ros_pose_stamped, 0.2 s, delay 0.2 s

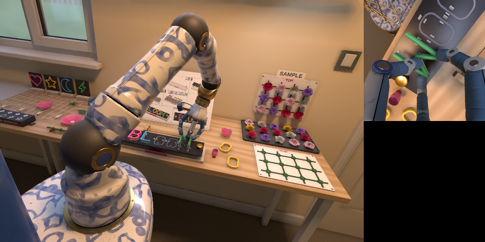R 493 -140 81, -23 25 -94, 97 9 -21, 31, tips 0 -12 142, 28 12 146, -26 10 145. Base. Camera -229 -226 550, 87 14 -48, 20 -98 8
pose: {position: {x: 0.4933, y: -0.1405, z: 0.0810}, orientation: {x: -0.675, y: -0.718, z: -0.013, w: 0.171}}
gripper: {position: 0.0311}
thumb: {thumb_x: 0.0000, thumb_y: -0.0121, thumb_z: 0.1423}
index: {index_x: 0.0280, index_y: 0.0122, index_z: 0.1461}
middle: {middle_x: -0.0263, middle_y: 0.0096, middle_z: 0.1447}
base: {forward: 0.0000, left: 0.0000, turn_left: 0.000}

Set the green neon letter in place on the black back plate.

pose: {position: {x: 0.4942, y: -0.1407, z: 0.0654}, orientation: {x: -0.675, y: -0.717, z: -0.013, w: 0.170}}
gripper: {position: 0.0164}
thumb: {thumb_x: 0.0000, thumb_y: -0.0112, thumb_z: 0.1416}
index: {index_x: 0.0143, index_y: 0.0082, index_z: 0.1413}
middle: {middle_x: -0.0153, middle_y: 0.0083, middle_z: 0.1412}
